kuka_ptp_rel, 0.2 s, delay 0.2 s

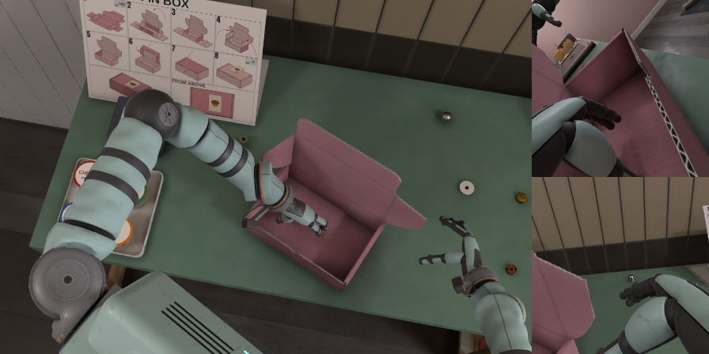R joints 47 68 -62 94 127 -18 15, 533 -201 167, -3 78 -62, 100 6 2, 81, tips 13 -9 103, 18 88 105, 3 88 105. L joints 89 37 -124 92 22 -2 70, 443 53 34, 0 -1 -100, -32 95 -1, 81, tips 12 9 104, 18 -87 105, 3 -87 105. Torso joints 297. Base. Camera 69 -109 1347, 30 21 -93, 57 -82 0

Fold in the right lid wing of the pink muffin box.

R: PTP_REL {A1 4.50, A2 -7.32, A3 -0.79, A4 -11.28, A5 1.65, A6 -5.45, A7 1.14}
L: PTP_REL {A1 -0.16, A2 -0.09, A3 0.08, A4 -0.14, A5 -0.04, A6 -0.04, A7 -0.03}
L: GRIP(80.3)
